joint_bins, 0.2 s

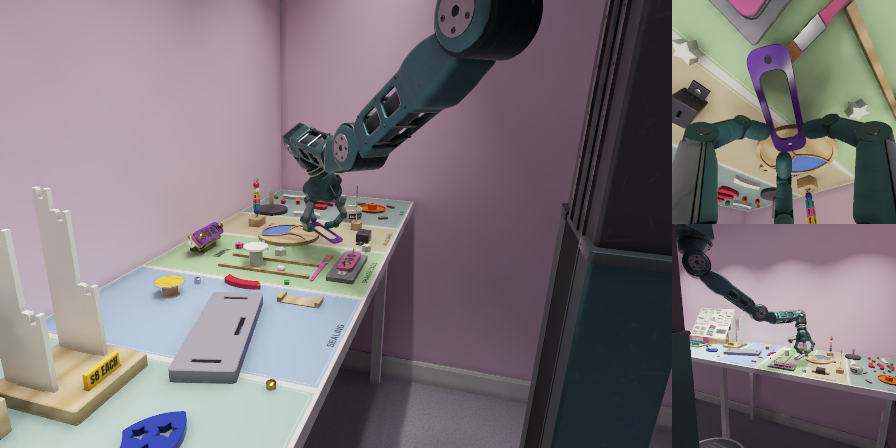R joints 41 48 46 -35 -100 -60, 460 -417 62, 18 -17 -97, 94 33 11, 38, tips 0 -26 138, 27 16 138, -21 12 136. Torso joints 681. Base. Camera 63 665 428, 29 -91 -30, -95 -31 3

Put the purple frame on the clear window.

125 125 136 115 153 60 40 128 128 128 128 128 128 128 128 128 128 128 128 128
